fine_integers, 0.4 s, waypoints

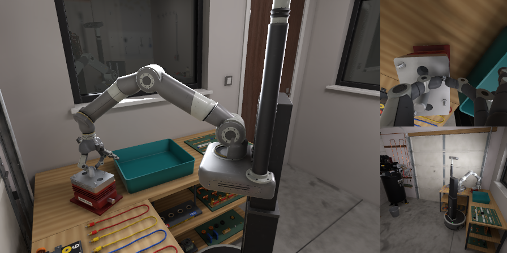R 735 38 152, 0 0 -100, -31 -95 0, 6, tips 0 -16 159, 30 121 159, 0 13 161, -30 122 159. Base. Camera 9 858 753, 24 -90 -35, -97 -25 0
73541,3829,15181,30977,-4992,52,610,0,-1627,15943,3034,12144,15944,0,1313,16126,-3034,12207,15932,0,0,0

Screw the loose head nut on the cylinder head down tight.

73440,3827,15094,30639,-6785,-21,0,0,-1011,15461,3034,11658,16299,0,315,15526,-3034,11709,16352,-4,0,-1
